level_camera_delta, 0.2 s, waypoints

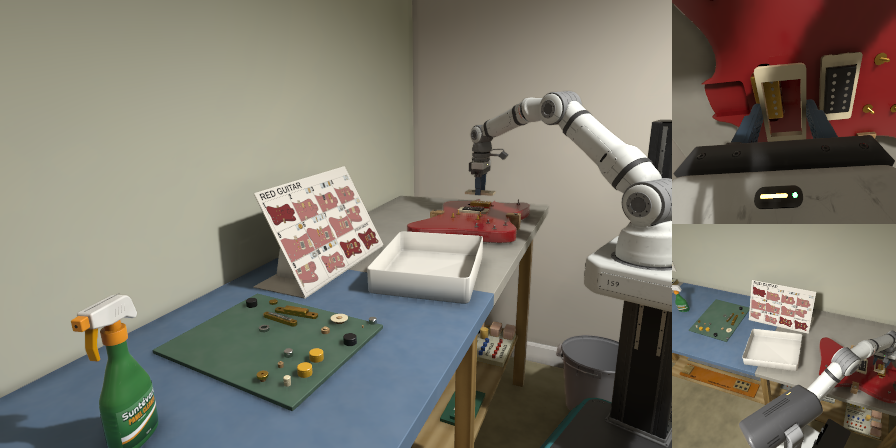R 557 388 1803, 0 100 0, -53 0 -85, 55. Base. Camera 501, -1 26 96, 100 5 0

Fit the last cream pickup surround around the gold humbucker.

R508516518500499500495 B500500500
